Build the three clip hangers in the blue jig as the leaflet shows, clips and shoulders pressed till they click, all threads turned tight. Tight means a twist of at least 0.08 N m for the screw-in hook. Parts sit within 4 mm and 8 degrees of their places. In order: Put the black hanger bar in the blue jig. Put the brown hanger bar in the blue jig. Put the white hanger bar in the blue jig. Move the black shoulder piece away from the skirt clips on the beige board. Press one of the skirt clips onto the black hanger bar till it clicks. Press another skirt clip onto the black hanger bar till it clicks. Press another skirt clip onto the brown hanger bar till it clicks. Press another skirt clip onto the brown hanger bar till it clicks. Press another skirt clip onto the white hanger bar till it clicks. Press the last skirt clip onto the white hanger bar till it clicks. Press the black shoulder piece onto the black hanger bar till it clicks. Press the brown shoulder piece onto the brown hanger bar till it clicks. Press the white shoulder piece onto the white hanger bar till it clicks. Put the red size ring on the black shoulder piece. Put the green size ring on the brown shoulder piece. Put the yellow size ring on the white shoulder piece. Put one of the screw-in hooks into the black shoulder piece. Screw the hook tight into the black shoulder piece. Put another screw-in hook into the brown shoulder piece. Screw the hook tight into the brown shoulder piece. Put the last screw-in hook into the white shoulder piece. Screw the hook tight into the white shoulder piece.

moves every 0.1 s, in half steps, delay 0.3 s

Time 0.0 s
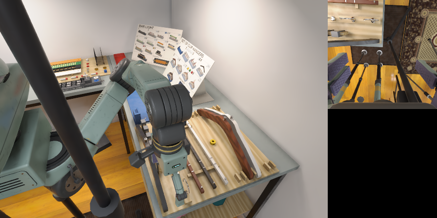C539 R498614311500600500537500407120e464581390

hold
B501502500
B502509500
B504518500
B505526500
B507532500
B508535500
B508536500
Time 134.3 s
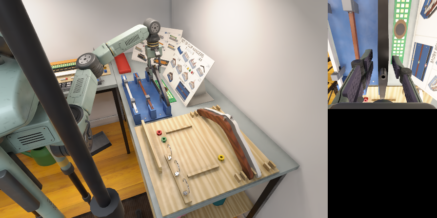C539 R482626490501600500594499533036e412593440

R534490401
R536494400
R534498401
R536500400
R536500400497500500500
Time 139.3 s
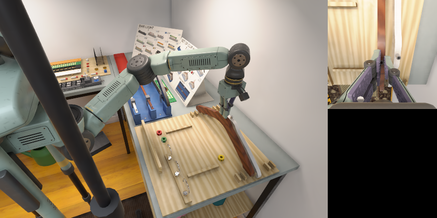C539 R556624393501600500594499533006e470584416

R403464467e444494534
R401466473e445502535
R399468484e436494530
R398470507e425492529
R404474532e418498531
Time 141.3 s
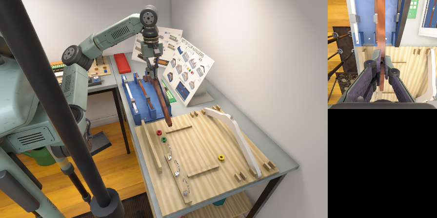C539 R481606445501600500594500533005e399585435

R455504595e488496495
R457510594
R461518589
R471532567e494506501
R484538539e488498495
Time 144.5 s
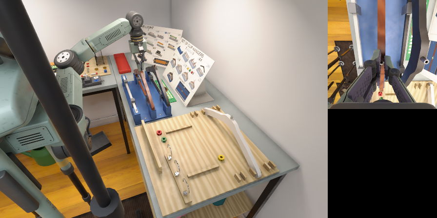C539 R462618484501600501594499533005e392590436

R498490499
hold
R500496500
hold
hold
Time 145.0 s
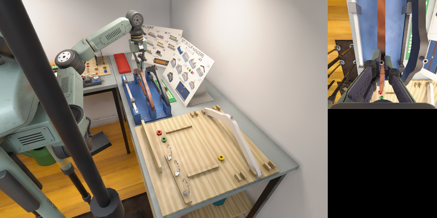C539 R462617484501600500594499533005e393589436

R500500500
R500504500
R500508500
R500506500
R500502500500500500512
hold
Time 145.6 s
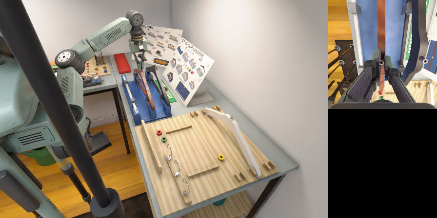C539 R462618484501600500594499533005e393589436

hold
hold
hold
hold
R500478500500500500520
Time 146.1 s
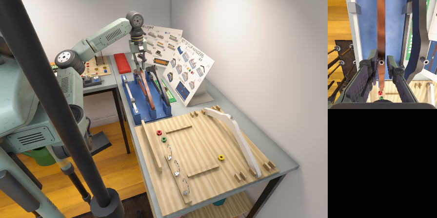C539 R462618484501600500594499533018e392589436

R503456497
R523456472
R546468447e521488499
R560486430
R566500422
R567508421
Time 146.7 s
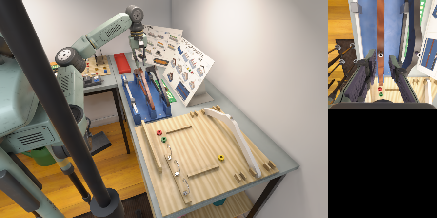C539 R466610480501600500594499533033e396585435

R566510422
R568512424
R569514425
R571516426
R573514430
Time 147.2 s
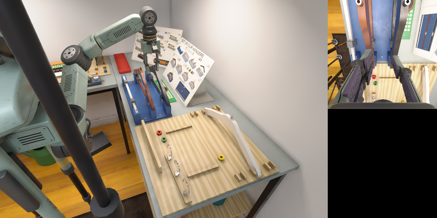C539 R486611457501600501594499533038e404584436

R576514430
R579514433e571506501
R578514437
R579514438
R579514441
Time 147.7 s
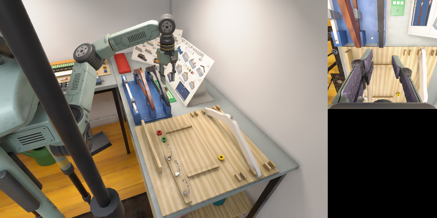C539 R504615439500600501594499533038e421583436

R584514439
R585514443500500500500
R584514445
R587514445
R586514449
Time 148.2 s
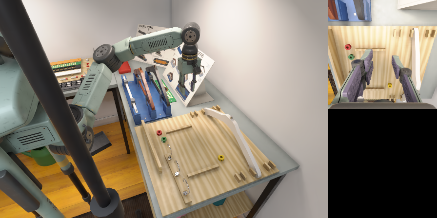C539 R527619422500600500594500533038e443584432

R588516446
R588518446
R587520447
R581522452498500499500
R564526462
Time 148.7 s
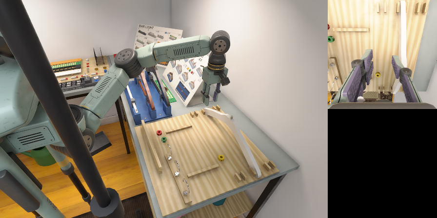C539 R551623407500600500594500533038e467586419

R542524475
R522516489501500498500
R507506498
hold
hold
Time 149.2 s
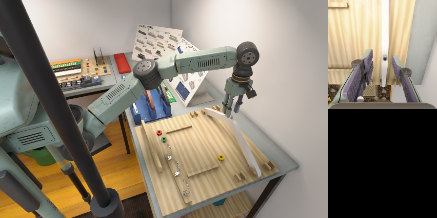C539 R568629396499600499594501533038e481591407

R500516500
R500536500
R499550502
R499552502
R500546500
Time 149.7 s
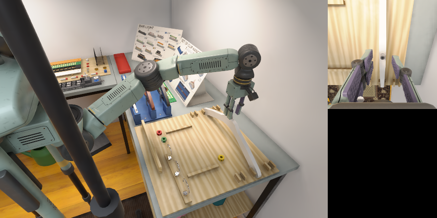C539 R568632396500600500594500533038e481592409

R503538500
R500524500
R500510500
R500504500
R500502500
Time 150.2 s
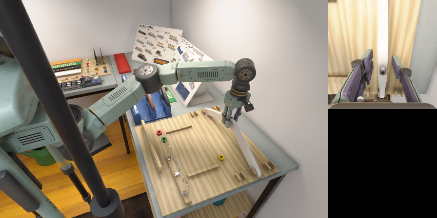C539 R568644396500600500594500533038e480597412

R500500500500500500462
hold
hold
hold
hold
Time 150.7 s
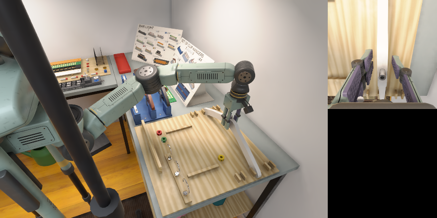C539 R568645397500600500594500533037e480597412

hold
hold
hold
hold
hold
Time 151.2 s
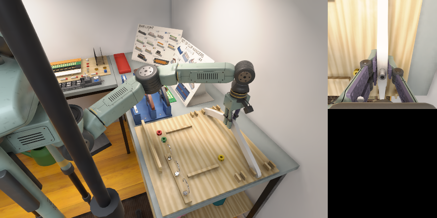C539 R568645397500600500594500533016e480597412

hold
hold
R500476500
R496454499
R470442489
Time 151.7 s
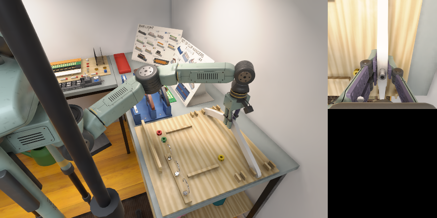C539 R568645397500600500594500533015e480597412

R443442482
R422450475
R412460469
R406468467
R403470467
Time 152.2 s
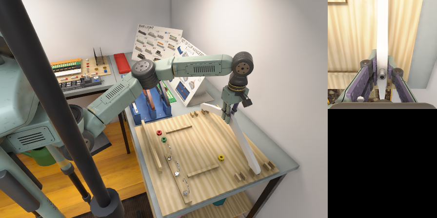C539 R560633394501600500594499533015e472589417

R401470466
R403472467
R403474467e444490524
R403476470e450506526
R401476476e446504525
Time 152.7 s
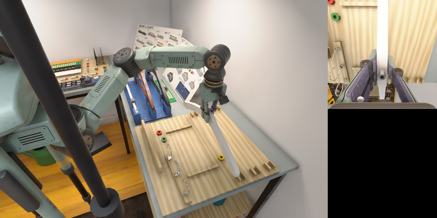C539 R531623384501600500594499533015e453582426

R399476484
R397476496
R397476509
R400478524
R406482539e402506515
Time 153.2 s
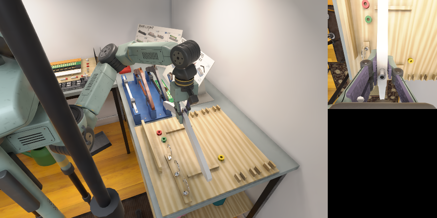C539 R507617378501600500594499533015e436582433

R412486554e398514514
R418486565e403526514
R428488575e393512498
R434492583e385500483
R442494590e391496475
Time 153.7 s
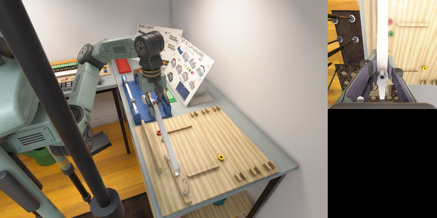C539 R479612390501600500594499533015e410586437

R450494593e406494470
R457496594e422494469
R460498596e439498473
R462500600e451502478
R464500600e461502481
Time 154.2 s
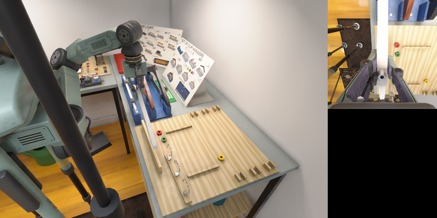C539 R464611414500600499594500533015e383586431

R466502599e468496482
R466504599e478502489
R466506601e484502492
R466508601e493504496
R466510599e497500497
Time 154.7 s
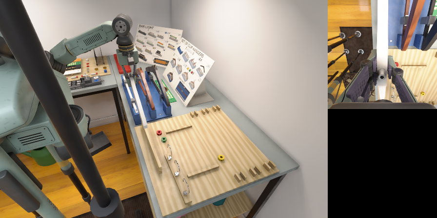C539 R455611439500600499594500533015e373586426

R467516597e500504503
R468524596e505512509
R472534588
R481542562
R492542532e495512503
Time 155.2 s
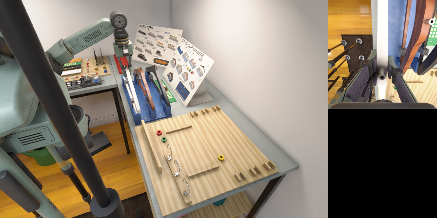C539 R445615468500600499594500533015e372588427

R497528513e494502498
Re497498497
hold
hold
R503506500
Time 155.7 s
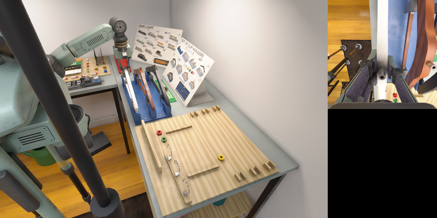C539 R442623477500600500594500533015e372591428

R502512501499500502500
R502512501
R500510500
R500512500
R500514500
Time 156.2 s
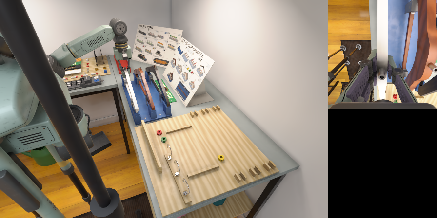C539 R442625477499600499594501533015e372592428

hold
R500502500
hold
hold
R500506500
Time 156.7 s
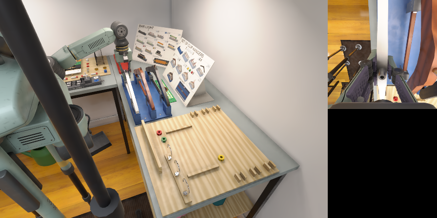C539 R442628477499600499594501533015e372593429

R498510499
R498512499
R500518500
R500526500
R500532500
R502534501
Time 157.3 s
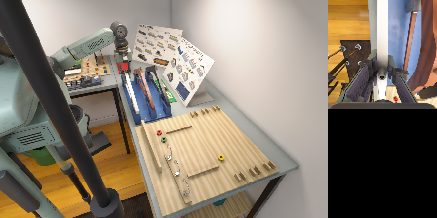C539 R442628477500600500594500533015e371594429

R502532501
R502520501
R500508500
R500498500
R500490500
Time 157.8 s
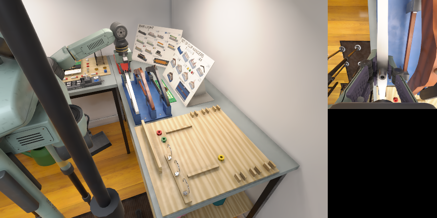C539 R442628477500600500594500533015e371594429

hold
R500494500
hold
hold
hold
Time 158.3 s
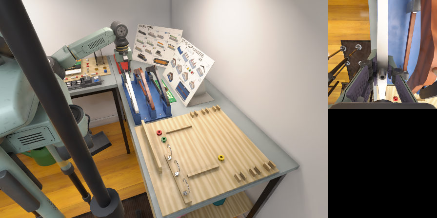C539 R442627477499600500594501533015e372593429

R500504500
R500508500
R500506500
R500502500500500500523
hold
hold
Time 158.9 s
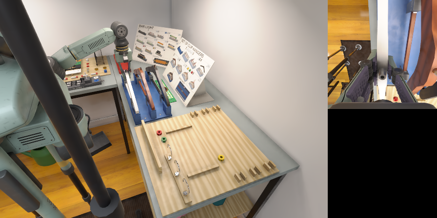C539 R442628477499600500594501533015e371593429

hold
hold
hold
hold
hold
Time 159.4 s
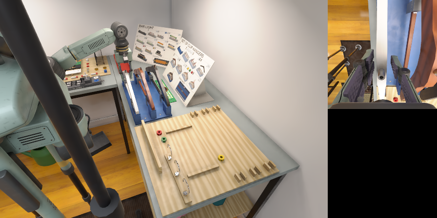C539 R442628477499600500594501533038e371594429

R502480491500500500504
R506462479
R518474450500494500500
R528500422500490500500
R532518407500486500500e483488483
R532526407498484499500e484488485
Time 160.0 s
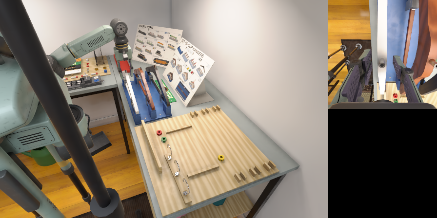C539 R444623472499600500594501535042e371591427

R533530406498484499500
R534532409498484499500
R536534408498484499500
R538534410498486499500e514508511
R541532415498486499500e525518523
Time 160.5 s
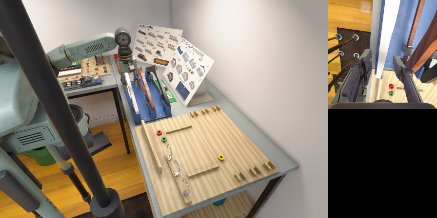C539 R453630447499600500588500548042e368588424

R547534414498484499500e535506524
R553534419500486500500
R561536423498488499500e566498530
R567534434498488499500e578514541
R575536440498486499500e589512539
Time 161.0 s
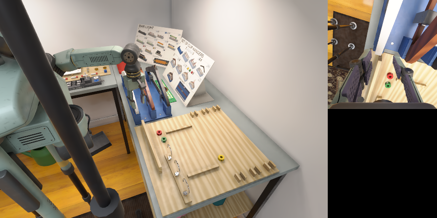C539 R465639423499600501580500559042e376588429

R577542447498486499500e596526540
R568548455498488499500e590530532
R548552470498492499500e562522519
R525546485e531514510
R508526494e509510505
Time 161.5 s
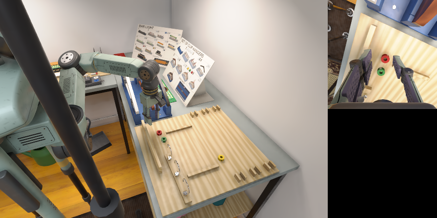C539 R484650407499600500573501569042e400592439

R501508498e500506503
hold
hold
R500516503
R500532503
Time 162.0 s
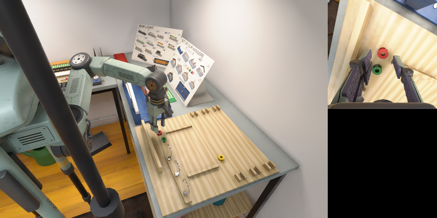C539 R488657405500600499572501570042e404595440

R500538500
R498534499
R500522500
R500510500
hold
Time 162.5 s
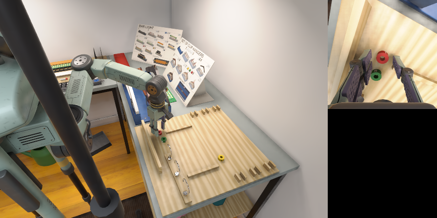C539 R487664405500600499572501570042e405598441

hold
R500500500500500500460
R500500500500500500460
R500500500500500500460
R500500500500500500464
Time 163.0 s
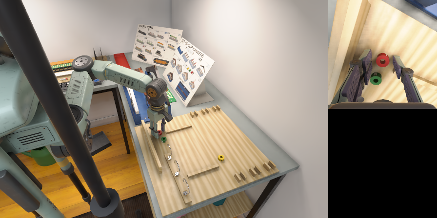C539 R488665405500600499572501570041e405598441

hold
hold
hold
hold
hold
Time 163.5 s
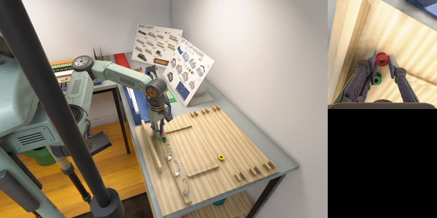C539 R488665405500600499572501570023e405598441

hold
R500472503
R500444510
R499428530
R498424553502502501500
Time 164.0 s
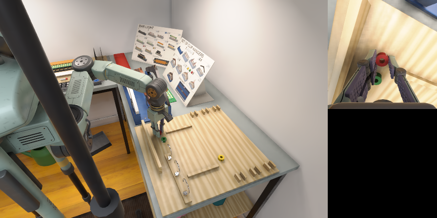C539 R488663405500600499572500570023e405597441

R496424571503506503500
R495436579506512505500
R495440589509516505500
R495446589511518506500
R495448591511518506500
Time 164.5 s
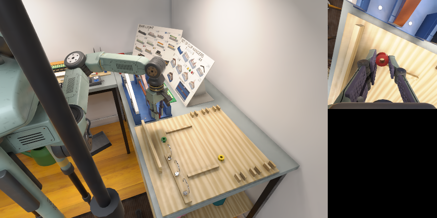C539 R487643420499600501575500566023e400591438

R495452591511516506500
R495454594511514506500
R494454596509514505500
R494456596510516503500
R495458597512518505500
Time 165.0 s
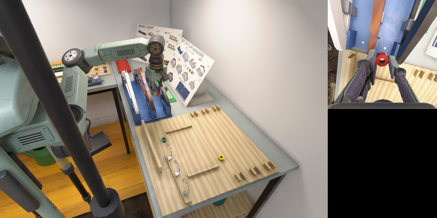C539 R485629446494599510584499554023e400588437

R497458596512518507500
R497460596512518507500
R495460597512518505500
R495464594510514503500
R496478577
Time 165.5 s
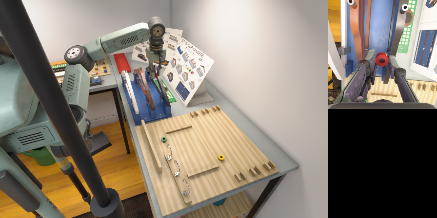C539 R483616474492598520593500538023e406584436

R497494557504502501500
R500500528
R500500510
R502500501
hold
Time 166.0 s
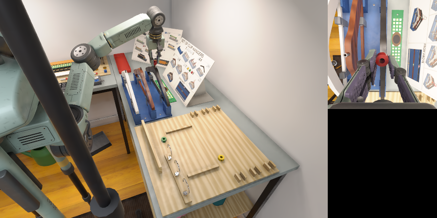C539 R482612490492597524594500533023e412583436

hold
hold
hold
R502502501
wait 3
R501506498
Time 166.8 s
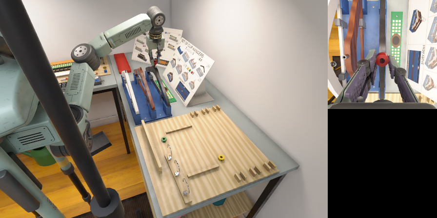C539 R483612490492597524594500533023e412584436

R503514497499500502500
R501514498
R500508500
R499504502
R499504504
R498504506
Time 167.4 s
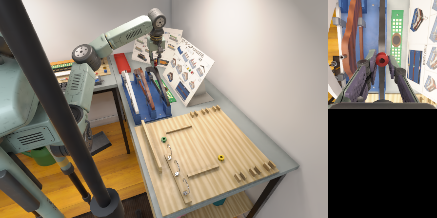C539 R483614490491597524594501533023e412584437

R496506507498500499500
R496508507487500494500
R498508506474500491500
R498514506469500490500
R499518504472500490500
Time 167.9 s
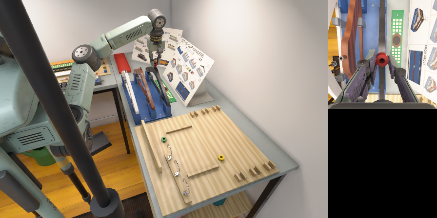C539 R483615490492597522594500533023e412586437

R499512502482500493500
R500504500
hold
hold
R500502500500500500519
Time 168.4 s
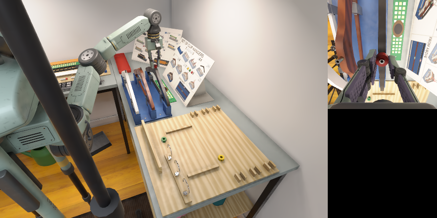C539 R482618491500600499594500533023e417590439

hold
hold
hold
hold
hold
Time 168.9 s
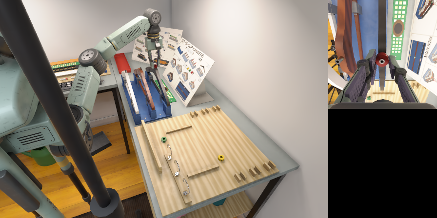C539 R482618491500600500594500533030e417590439

hold
hold
R502482491
R503468477
R506482445
R509512420
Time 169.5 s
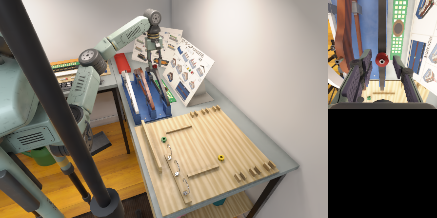C539 R482617491500600500594500533042e417589439

R511530405
R511536405
R512538406
R511538408
R511540405
